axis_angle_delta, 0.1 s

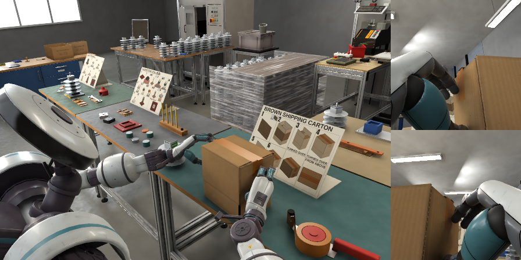R 772 -105 164, 73 60 -33, 51 -15 85, 61, tips 21 17 153, 33 99 155, 9 98 154. L 794 162 168, 60 -72 -36, -53 -2 -85, 60, tips 20 -18 153, 29 -98 155, 6 -98 154. Base. Camera 26 -706 796, 57 72 -41, 77 -64 -5

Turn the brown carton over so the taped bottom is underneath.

right position: 0.0 0.2 1.2; rotation: 0.08 0.98 0.17 3.0; gripper: 6.0; thumb: 0.0 0.0 0.0; index: 0.2 -0.1 0.0
left position: -0.1 -0.4 1.2; rotation: -0.05 0.99 -0.15 3.2; thumb: 0.3 0.0 0.1; index: 0.2 0.0 0.0; middle: 0.0 0.0 0.0
base: 0.0 0.0 0.0
